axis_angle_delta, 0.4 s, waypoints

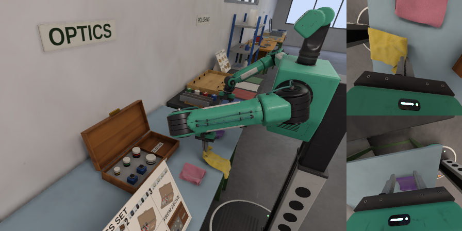R 432 -412 138, 1 14 -99, -100 0 -1, 50. L 402 55 68, -13 0 -99, 99 0 -13, 3. Base. Camera 155 1039 829, 38 -79 -48, -88 -46 6

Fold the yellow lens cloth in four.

right position: 0.0 0.0 0.0
left position: 5.5 0.4 0.0; rotation: 0.04 -1.00 -0.01 2.0; gripper: 0.0
base: 0.0 0.0 0.0
